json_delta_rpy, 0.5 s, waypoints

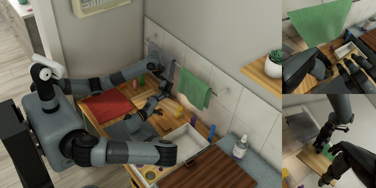R 588 -44 262, 86 -12 -50, 51 31 80, 90, tips 17 -7 124, 28 99 125, 6 99 125, -17 100 121. L 631 8 253, -48 -37 -79, -88 15 46, 3, tips 17 -35 123, 24 -55 125, 6 -53 124, -13 -52 121. Base. Camera -88 -843 1354, 40 59 -70, 83 -56 0

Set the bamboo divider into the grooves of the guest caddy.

{"right": {"position": {"x": -36.1, "y": -93.0, "z": -45.0}, "rotation": {"roll": 4.8, "pitch": 5.3, "yaw": -8.0}, "thumb": {"thumb_x": -0.2, "thumb_y": -0.1, "thumb_z": 0.0}, "index": {"index_x": 0.2, "index_y": -0.1, "index_z": 0.0}, "middle": {"middle_x": 0.0, "middle_y": 0.2, "middle_z": 0.0}, "ring": {"ring_x": 0.1, "ring_y": -0.4, "ring_z": -0.2}}, "left": {"position": {"x": 6.7, "y": -60.1, "z": -11.6}, "rotation": {"roll": 1.0, "pitch": -1.6, "yaw": 0.0}, "grip": 0.00, "thumb": {"thumb_x": 1.5, "thumb_y": -16.3, "thumb_z": -5.7}, "index": {"index_x": -1.0, "index_y": 10.1, "index_z": -4.2}, "middle": {"middle_x": 0.0, "middle_y": 3.8, "middle_z": -1.9}, "ring": {"ring_x": 0.0, "ring_y": 1.9, "ring_z": -0.8}}}
